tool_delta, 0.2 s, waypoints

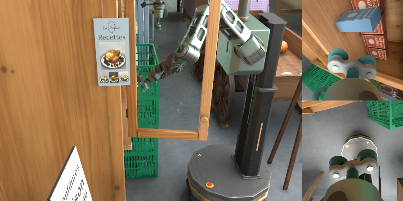R 40 593 1866, -5 100 -6, -14 6 99, 40. L -45 706 1397, -78 60 16, -45 -72 53, 40. Camera 1827, 0 49 87, 100 -1 0

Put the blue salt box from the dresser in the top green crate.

R500500500 L497494532487509490500
